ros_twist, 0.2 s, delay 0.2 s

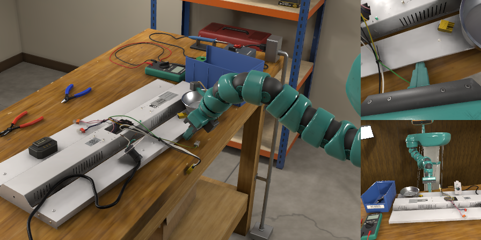R 600 397 18, 42 32 -85, 56 -83 -3, 0. Camera -632 849 808, 82 -29 -49, -31 -95 3

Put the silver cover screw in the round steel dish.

twist: {linear: {x: 0.049, y: 0.017, z: 0.000}, angular: {x: 0.06, y: -0.04, z: 0.05}}
gripper: {position: 0.000}
